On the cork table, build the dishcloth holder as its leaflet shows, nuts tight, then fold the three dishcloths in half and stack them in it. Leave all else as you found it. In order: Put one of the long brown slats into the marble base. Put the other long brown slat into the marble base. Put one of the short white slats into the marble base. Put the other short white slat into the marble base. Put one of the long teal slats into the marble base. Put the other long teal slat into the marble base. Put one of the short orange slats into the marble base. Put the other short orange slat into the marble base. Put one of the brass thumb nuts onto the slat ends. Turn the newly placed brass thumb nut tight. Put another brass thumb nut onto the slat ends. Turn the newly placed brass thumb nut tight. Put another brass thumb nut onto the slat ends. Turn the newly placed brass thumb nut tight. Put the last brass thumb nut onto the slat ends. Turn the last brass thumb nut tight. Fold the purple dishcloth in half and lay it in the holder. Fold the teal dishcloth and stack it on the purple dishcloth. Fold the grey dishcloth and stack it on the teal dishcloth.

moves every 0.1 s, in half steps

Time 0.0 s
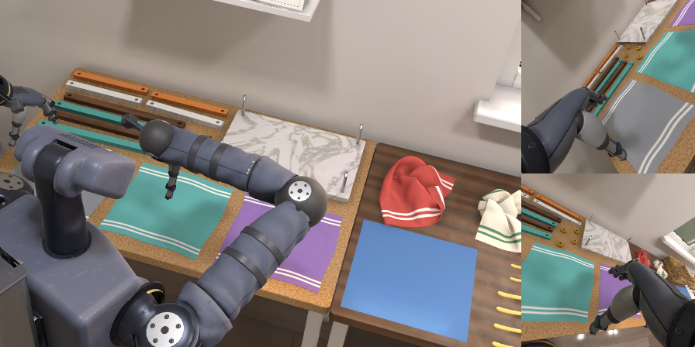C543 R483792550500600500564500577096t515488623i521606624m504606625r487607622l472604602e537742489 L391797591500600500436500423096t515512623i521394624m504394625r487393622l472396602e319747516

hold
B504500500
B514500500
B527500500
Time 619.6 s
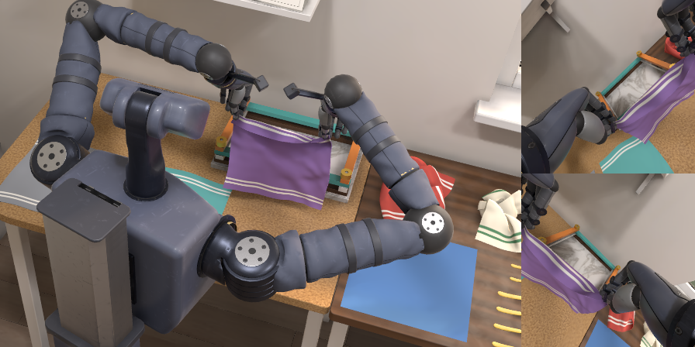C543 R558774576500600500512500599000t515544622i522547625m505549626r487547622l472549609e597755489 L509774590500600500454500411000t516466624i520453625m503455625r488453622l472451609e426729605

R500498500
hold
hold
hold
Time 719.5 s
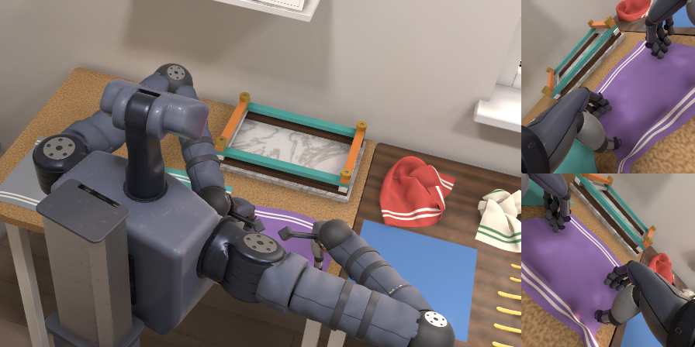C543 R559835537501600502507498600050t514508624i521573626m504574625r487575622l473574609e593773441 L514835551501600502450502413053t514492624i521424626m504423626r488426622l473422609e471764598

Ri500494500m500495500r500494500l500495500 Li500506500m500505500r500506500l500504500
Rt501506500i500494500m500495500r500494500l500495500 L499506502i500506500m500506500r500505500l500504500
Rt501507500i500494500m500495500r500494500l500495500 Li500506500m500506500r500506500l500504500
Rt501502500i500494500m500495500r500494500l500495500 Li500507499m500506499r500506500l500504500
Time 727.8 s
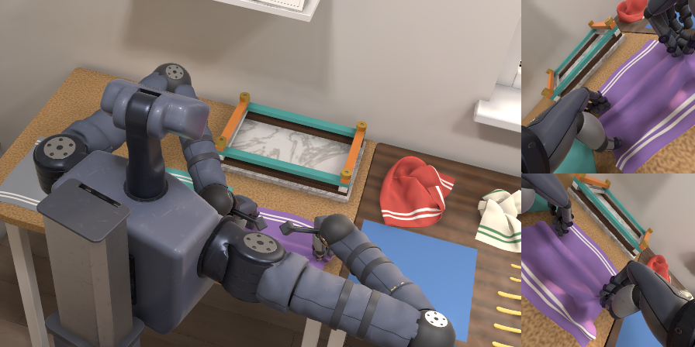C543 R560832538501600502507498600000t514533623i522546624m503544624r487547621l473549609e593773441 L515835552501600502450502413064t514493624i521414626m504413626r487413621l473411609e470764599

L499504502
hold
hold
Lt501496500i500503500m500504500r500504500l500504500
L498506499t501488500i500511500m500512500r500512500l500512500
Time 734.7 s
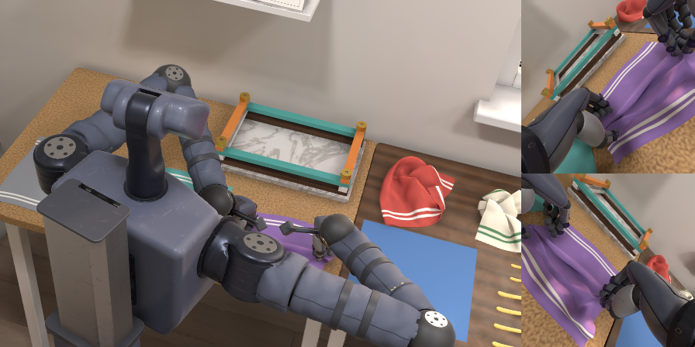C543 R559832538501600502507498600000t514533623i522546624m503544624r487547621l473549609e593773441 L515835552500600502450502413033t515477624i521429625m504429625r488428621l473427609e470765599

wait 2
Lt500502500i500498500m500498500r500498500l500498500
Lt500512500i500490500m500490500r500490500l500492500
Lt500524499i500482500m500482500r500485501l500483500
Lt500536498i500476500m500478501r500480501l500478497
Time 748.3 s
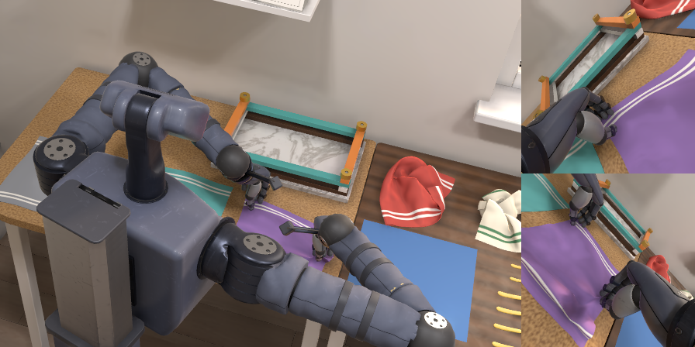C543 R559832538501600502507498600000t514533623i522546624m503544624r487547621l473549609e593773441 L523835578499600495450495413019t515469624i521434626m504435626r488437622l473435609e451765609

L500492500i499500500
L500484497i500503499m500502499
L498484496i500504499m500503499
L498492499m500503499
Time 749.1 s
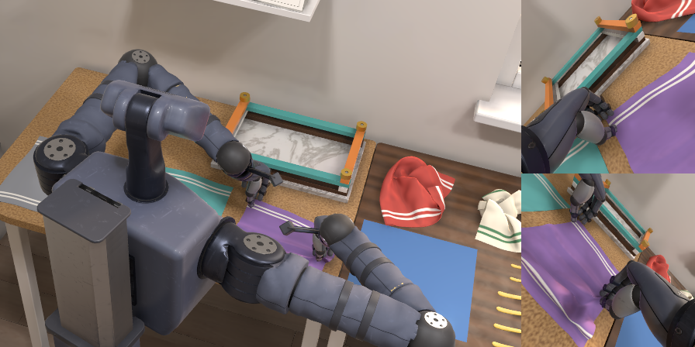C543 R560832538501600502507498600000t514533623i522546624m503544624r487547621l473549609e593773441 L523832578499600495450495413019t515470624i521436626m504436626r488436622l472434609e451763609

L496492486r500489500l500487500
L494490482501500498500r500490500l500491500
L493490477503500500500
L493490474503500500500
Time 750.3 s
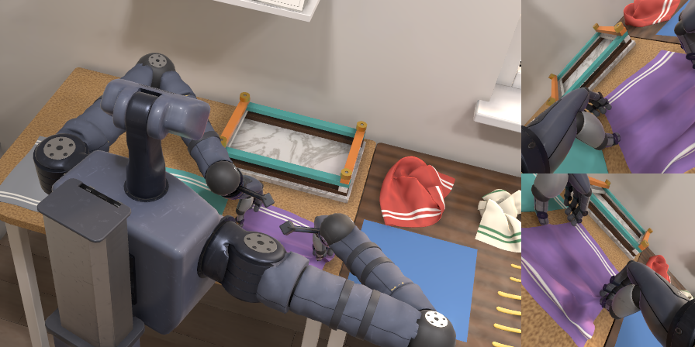C543 R560832538501600502507498600000t514533623i522546624m503544624r487547621l473549609e593773441 L518829561500600500450500413048t514485625i521421626m504422626r488421622l472419610e462762604

L491506473501500498500
L493510477501500498500
L495516483
L497518490
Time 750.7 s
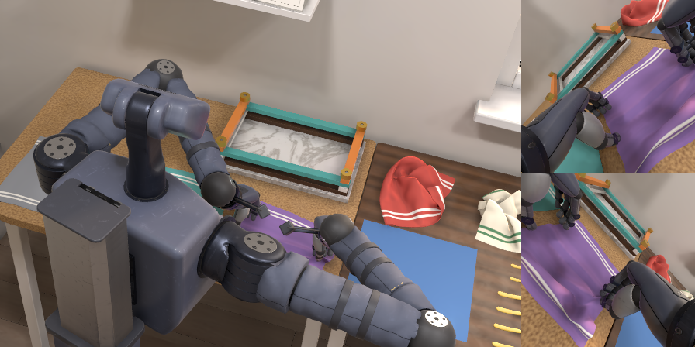C543 R560832538501600502507498600000t514533623i522546624m503544624r487547621l473549609e593773441 L517832556501600501450502413048t514485625i521421626m504422626r488421622l472419610e466764602

L498516496
L500512500
hold
hold
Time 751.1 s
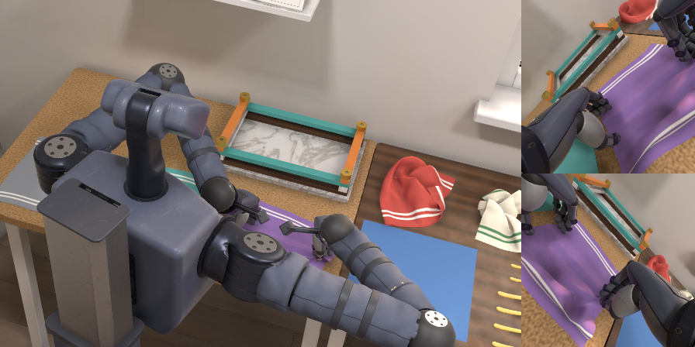C543 R560832538501600502507498600000t514533623i522546624m503544624r487547621l473549609e593773441 L516834556501600501450501413048t514485625i521421626m504422626r488421622l472419610e466766602

hold
L497502500
L499504502
L500506500
L500508500
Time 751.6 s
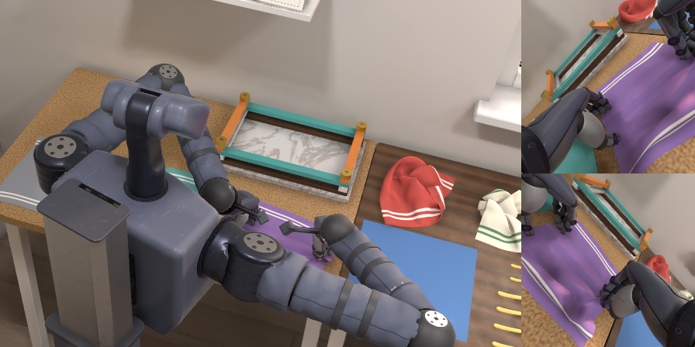C543 R560832538501600502507498600000t514533623i522546624m503544624r487547621l473549609e593773441 L516835556501600501450501413048t514485625i521421626m504422626r488421622l472419610e466767602

L500508500
L500508500
Lt501500499
hold
L500506500t502500499m500499499
Lt502499500m500499500
hold
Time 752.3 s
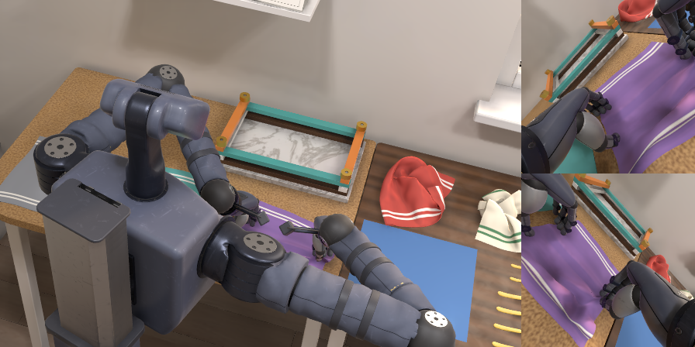C543 R559832538501600502507498600000t514533623i522546624m503544624r487547621l473549609e593773441 L516836556501600501450501413049t514485624i521421626m504422625r488421622l472419610e466767602

hold
Lt501495500i500506499m500504500r500506500l500503500
hold
Lm500505500
Li500504500m500505500r500506499l500503500
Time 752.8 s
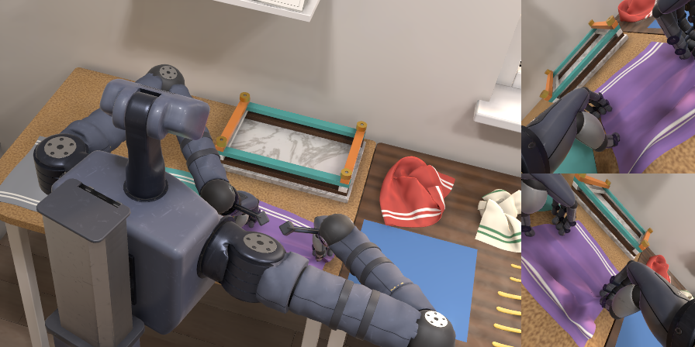C543 R559832538501600502507498600000t514533623i522546624m503544624r487547621l473549609e593773441 L516835556501600501450501413044t514485624i521427625m504424625r488426622l472421610e466767602

L499506502m500505500r500506500l500503500
Lt501500500i500503500r500506500l500503500
Li500504500m500501500r500505500l501504500
Lr500506500
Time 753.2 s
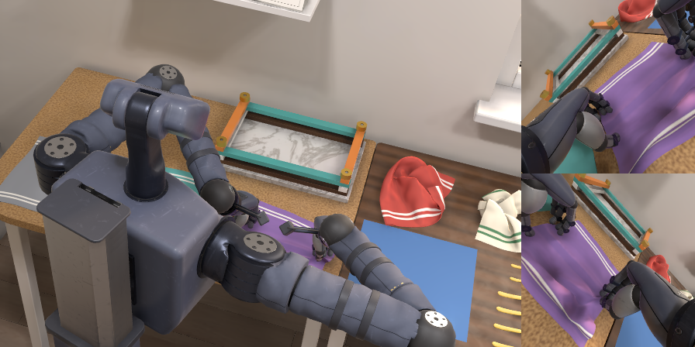C543 R559832538501600502507498600000t514533623i522546624m503544624r487547621l473549609e593773441 L516835556501600501450502413043t514486624i521430625m504426625r488433622l472425610e466767602

Li500503501r500506500l500504500
Li500503500r500505500l500504500
Li500504500r500506500l500504500
Li500506500r500506500l500505500
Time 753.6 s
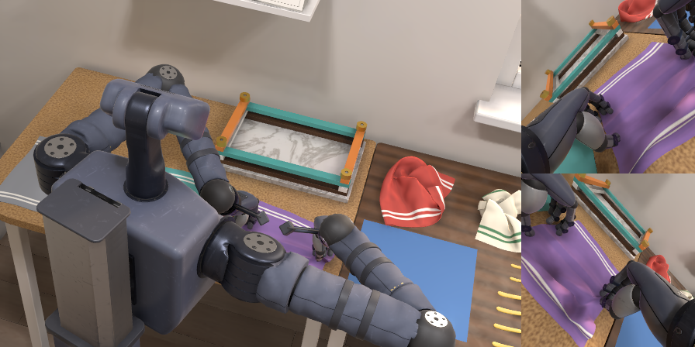C543 R559832538501600502507498600000t514533623i522546624m503544624r487547621l473549609e593773441 L516835556501600501450502413041t514486624i521433625m504426625r488440622l472430610e466767602

L498504499r500506500l500505500
L498506499t501498500i500502499r500503500
Lt501485498i499508497m500504499r500493500
Lt502473495i499514495m500507498
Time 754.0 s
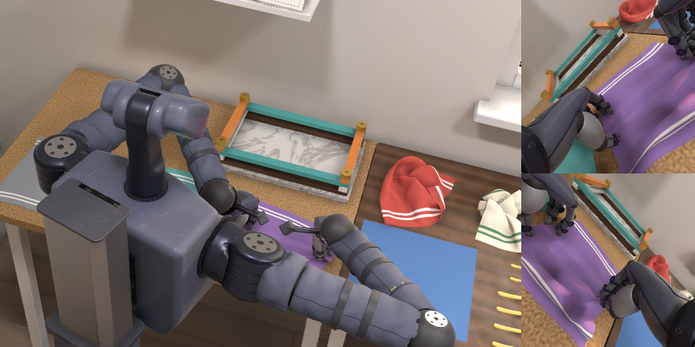C543 R559832538501600502507498600000t514533623i522546624m503544624r487547621l473549609e593773441 L516835556501600501450502413039t514485624i521436625m504426625r488444622l472435610e466767602

Lt503465491i499517494m500510497
Lt503473492i500513496m500509498r500499500l500502499
L500504500t502485495i500509498m500508499r500503500l500504499
L498504499t501487496i500510498m500506500r500505500l500505500
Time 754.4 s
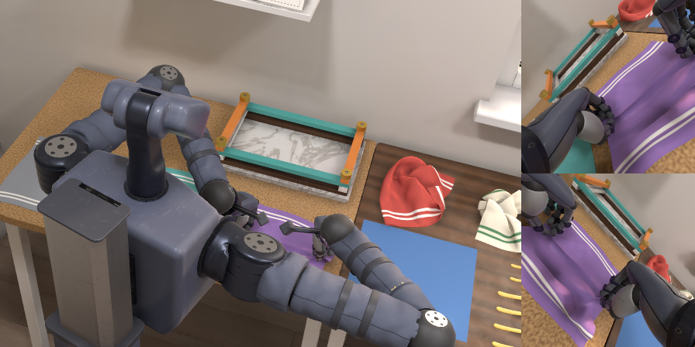C543 R560832538501600502507498600000t514533623i522546624m503544624r487547621l473549609e593773441 L516836556501600501450502413004t516460620i521446622m504436623r488438622l472437609e466768602

Lt501486495i499512497m500506500r500505500l500505500
L500506497t502484494i499513496m500507499r500505500l500505500
L500508497t502483493i499515495m500506499r500505500l500505500
Lt502481492i499516494r500505500l500504500
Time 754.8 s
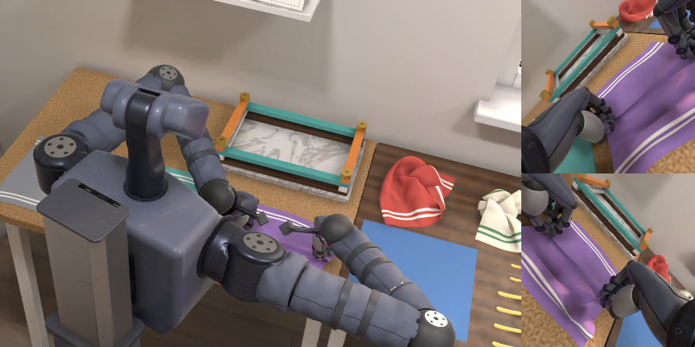C543 R559832538501600502507498600000t514533623i522546624m503544624r487547621l473549609e593773441 L516836556501600502451502413000t516460621i521447624m504443622r488445622l472443609e466768602

Li498517494m500504500r500504499l500504500
L500508497t502479491m501504499r500504499l501503500
Li495516494m501504499l501503500
L500506497t504481492m500504499r500503500l500503500
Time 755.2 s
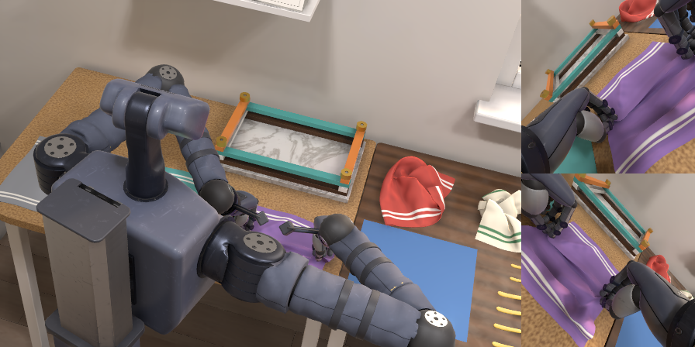C543 R559832538501600502507498600000t514533623i522546624m503544624r487547621l473549609e593773441 L516836556501600501450502413000t514457620i525451625m505445623r488449621l473447609e466767602

Li495515494m500505499l500503500
Lt506481491i498518492r500503500
Lt507480491i499519491m501506498l500502500
Li499519491m501507498
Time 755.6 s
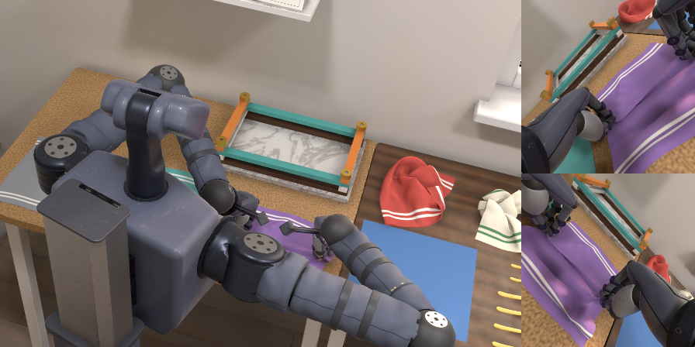C543 R559832538501600502507498600000t514533623i522546624m503544624r487547621l473549609e593773441 L517835556501600501450502413000t512457621i521451625m504445624r487452621l472450609e466767602

Lt507479490
hold
L498506499
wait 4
L498508499
hold
hold
hold
L498506499
hold
hold
R502498501 L498504499
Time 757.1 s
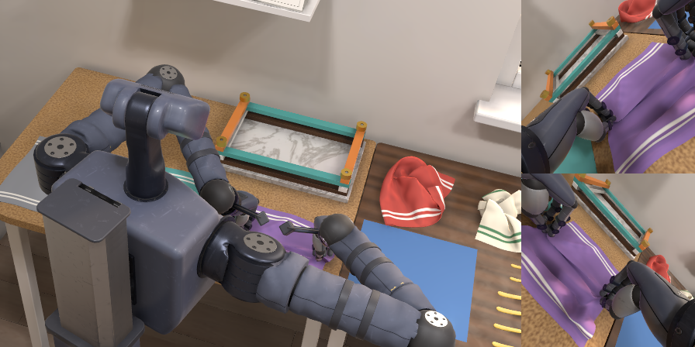C543 R559832538501600502507498600000t514533623i522546624m503544624r487547621l473549609e593773441 L517835556501600501450502413000t512457621i521451625m504445624r488453621l472451609e466767602

R500496503 L497500500
R501494506 L497496500
R502492507 L498492499
R502490507 L498486499
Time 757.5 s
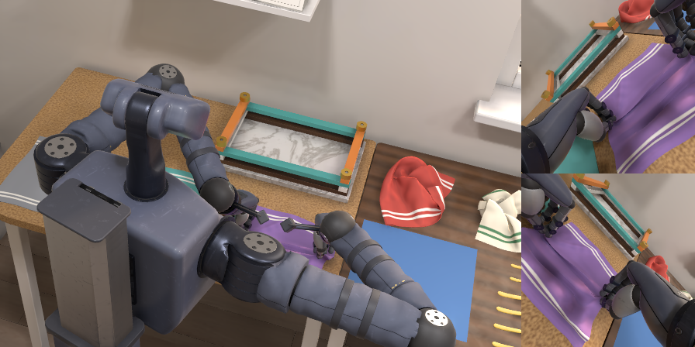C543 R560830539501600502507498600000t514533623i522546624m503544624r487547621l473549609e594773442 L516834556501600501450501413000t512457621i521451625m504445624r488453621l472451609e466767602

R501488508 L498482499t506478490
R501488508 L497482500
R501488508 L499482502m500508497
R502486507 L500482500i497519491
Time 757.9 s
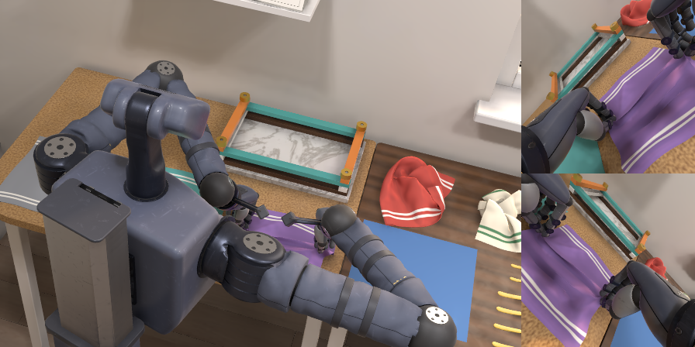C543 R560828541501600502507498600000t514533623i522546624m503544624r487547621l473549609e594773443 L516830556501600501450501413000t512456621i522451625m504445625r488453621l472451609e465765602

R502486507 L500482500
R502486507 L500482500
R501486506 L500484500t507477489m501509496
R502486504 L500484500
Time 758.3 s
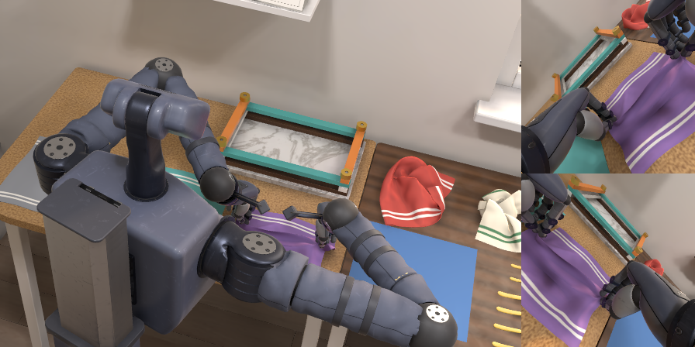C543 R561825542501600502507498600000t514533623i522546624m503544624r487547621l473549609e595772444 L516826556501600501450501413000t512456621i522452625m504446625r488453621l472451609e465763602

R503488505 L500482500
R502488507 L500484500
R501490506 L499486502
R500492503 L499490502
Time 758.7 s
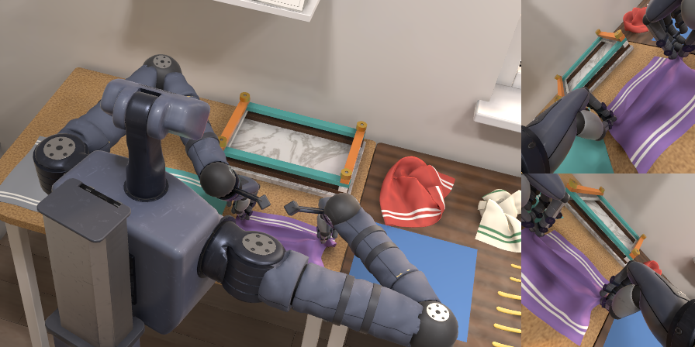C543 R561822543501600502507498600000t514533623i522546624m503544624r487547621l473549609e595772445 L516823556501600501450501413000t512456622i522452625m505445625r488453621l472451609e464761602

R500494503 L500494500
hold
hold
hold
R500496500 L500494500e500482497
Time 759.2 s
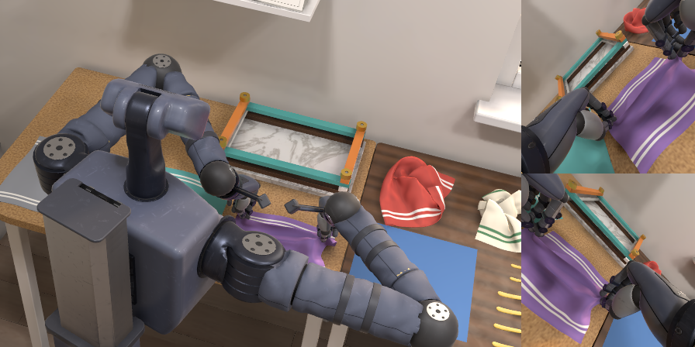C543 R561822544501600502507498600000t514533623i522546624m503544624r487547621l473549609e595772446 L516822556501600501450501413000t512456622i522452625m505445625r488453621l472451609e464761602

R499490502 L500488503e497470498
R500482503 L499482504e494470498
R501478506 L501478506e492466497
R501476508 L501474506
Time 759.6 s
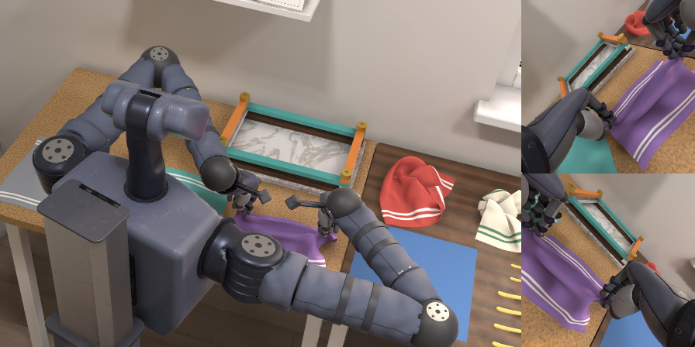C543 R561818544501600502507498600000t514533623i522546624m503544624r487547621l473549609e596772447 L516819557501600501450502413000t512456622i522452625m505445625r488453621l472451609e463754602

R501472508 L501470508
R501470508 L501470508
R501470508 L501470508
R503470510 L501470508
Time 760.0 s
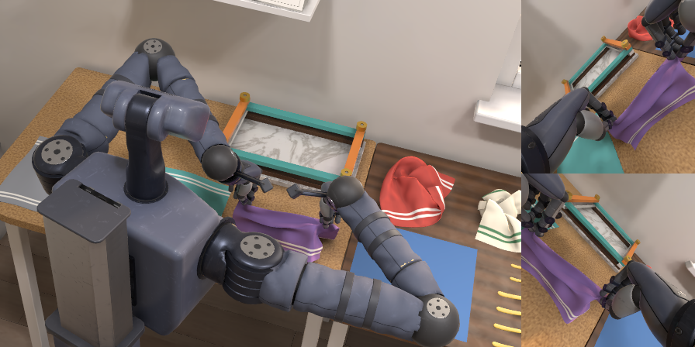C543 R562812546501600502507498600000t514533623i522546624m503544624r487547621l473549609e596771449 L517812558501600501450501413000t512456622i522452625m505445625r488453621l472451609e460750602

R501472511 L501470508
R502474514 L501472511
R502474517 L502474517
R501476518 L502474520
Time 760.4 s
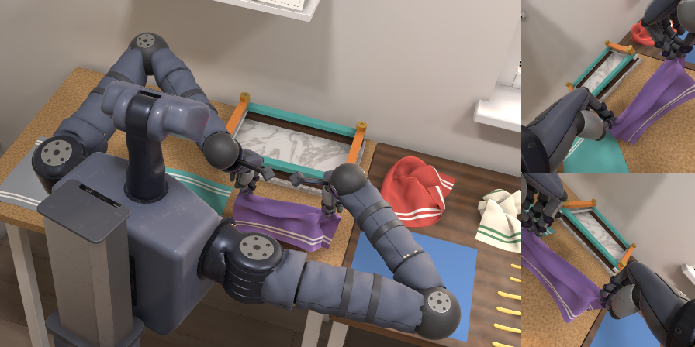C543 R562806549501600502507498600000t514533623i522546624m503544624r487547621l473549609e598770453 L517806561501600501450501413000t512456622i522452625m505445625r488453621l472451609e457747603

R501476521 L502474520
R502476520 L502476520
R502476520 L502476520
R502478517 L502478517
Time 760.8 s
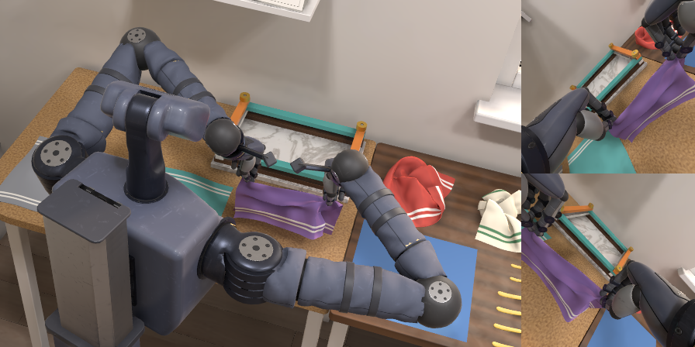C543 R562801554501600502507498600000t514533623i522546624m503544624r487547621l473549609e599769459 L517801565501600501450501413000t512456622i522452625m505445625r488453621l472451609e453745605

R502480514 L500480516
R501486511 L498486512
R499490507 L499490507
hold
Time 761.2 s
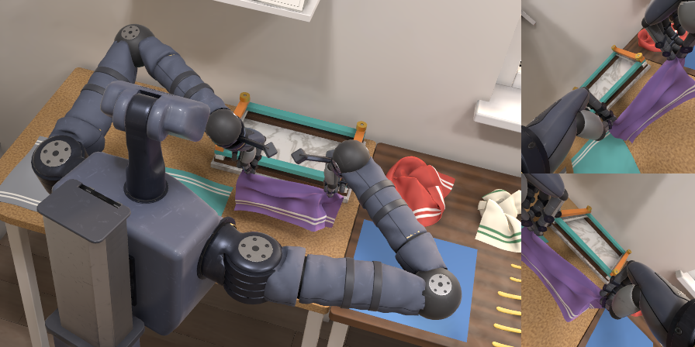C543 R563797556501600502507498600000t514533623i522546624m503544624r487547621l473549609e599769462 L517797568501600501450501413000t512456622i522452625m505445625r488453621l472451609e450744605

Re498490499
R500500500 L500500500
hold
hold
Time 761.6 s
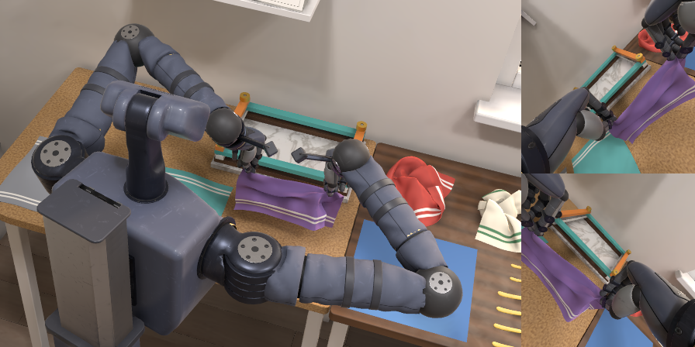C543 R563797556501600502507498600000t514533623i522546624m503544624r487547621l473549609e599767462 L518797568501600501450501413000t512456622i522452625m505445625r488453621l472451609e450744605

hold
hold
R500500500
hold
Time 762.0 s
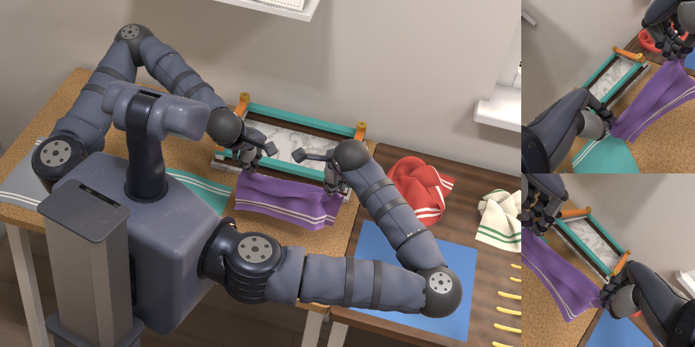C543 R563797556501600502507498600000t514533623i522546624m503544624r487547621l473549609e599767462 L518797568501600501450501413000t512456622i522452625m505445625r488453621l472451609e450744605

hold
hold
R499498504 L498498506
R498494512 L497494513
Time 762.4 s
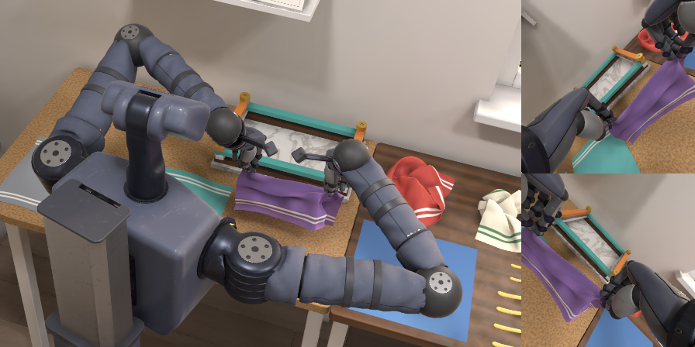C543 R563797557501600502507498600000t514533623i522546624m503544624r487547621l473549609e599767462 L518797569501600501450501413000t512456622i522452625m505445625r488453621l472451609e450744606

R497490520 L497492520e482492503
R494488526 L496490525
R492486532 L495486532
R493486535 L494484536
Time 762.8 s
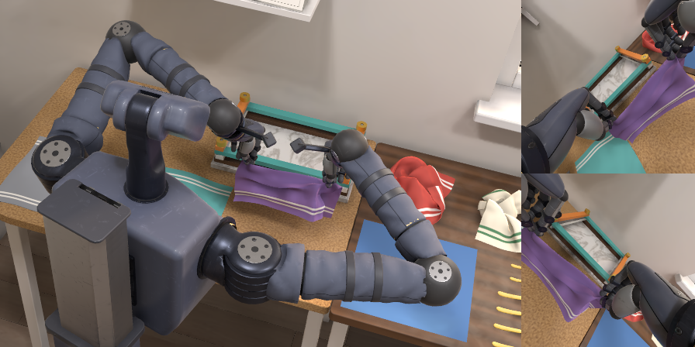C543 R562795562501600502507498600000t514533623i522546624m503544624r487547621l473549609e600767469 L517795574501600501450501413000t512456622i522452625m505445625r488453621l472451609e445743607

R493486538 L492484539
R493484538 L493486538
R494486536 L496486537
R496488537 L496488537
